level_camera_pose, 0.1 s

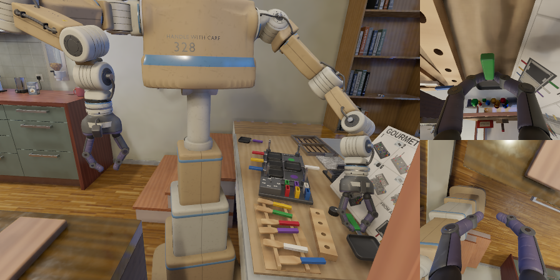R -269 287 541, 0 100 0, -97 0 -26, 23, tips 0 -20 146, 0 20 146. L 440 455 518, -5 88 -47, 100 0 -10, 11, tips 0 13 145, 0 -14 146. Base. Camera 515, 1 35 94, 100 -3 0
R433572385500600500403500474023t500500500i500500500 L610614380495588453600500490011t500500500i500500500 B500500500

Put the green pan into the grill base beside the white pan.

Rt500501499i500500499 L610600381488588453597500476000t500478489i500532482
